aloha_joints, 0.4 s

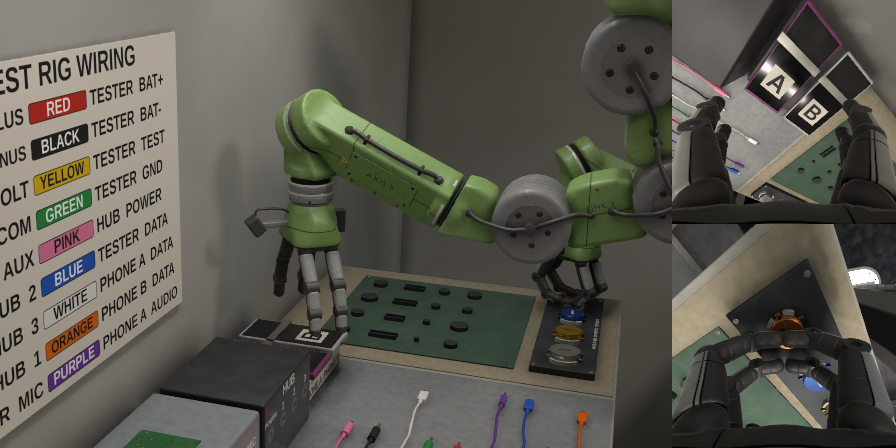R joints -8 -43 41 112 124 142 -39, 293 -165 817, 1 -1 -100, -99 14 -1, 0, tips 18 -8 122, 18 5 122, -18 8 128, -18 -8 127. L joints 24 -24 86 53 115 153 -117, 433 358 932, 1 0 -100, 88 -48 1, 126, tips 18 74 147, 18 -74 147, -18 -74 147, -18 74 147. Torso joints 699. Base. Camera -363 1279 1412, 61 -74 -29, -77 -64 2
[0.415, -0.418, 1.499, 0.926, 2.015, 2.677, -2.044, 1.00, 0.018, 0.074, 0.147, 0.018, -0.074, 0.147, -0.018, -0.074, 0.147, -0.018, 0.074, 0.147, -0.147, -0.742, 0.713, 1.954, 2.162, 2.478, -0.684, 0.00, 0.018, -0.008, 0.122, 0.018, 0.005, 0.122, -0.018, 0.008, 0.128, -0.018, -0.008, 0.127, 0.699, 0.000, 0.000, 0.000]

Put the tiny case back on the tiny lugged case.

[0.417, -0.421, 1.507, 0.923, 2.012, 2.681, -2.049, 1.00, 0.018, 0.074, 0.147, 0.018, -0.074, 0.147, -0.018, -0.074, 0.147, -0.018, 0.074, 0.147, -0.133, -0.774, 0.762, 1.956, 2.139, 2.530, -0.732, 0.19, 0.018, -0.020, 0.131, 0.018, 0.020, 0.131, -0.018, 0.019, 0.131, -0.018, -0.019, 0.131, 0.699, 0.000, 0.000, 0.000]
